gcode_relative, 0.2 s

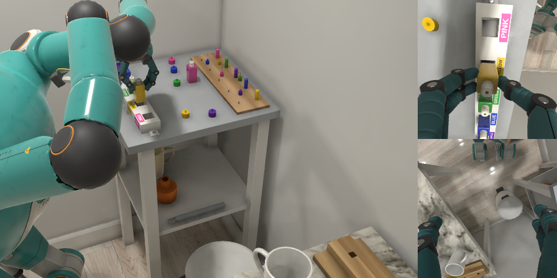R 299 -55 241, 0 0 -100, 0 100 0, 126, tips 0 -75 146, 12 74 147, -12 74 147. L 314 370 93, 0 0 -100, -91 -42 0, 23, tips 0 21 145, 12 -20 146, -12 -20 146. Base. Camera 504 -875 847, 1 80 -60, 100 0 2

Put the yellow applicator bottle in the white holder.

T2 G91 G1 X0.9 Y-0.8 Z-4.3 A0.0 B0.0 C0.5 S8.5
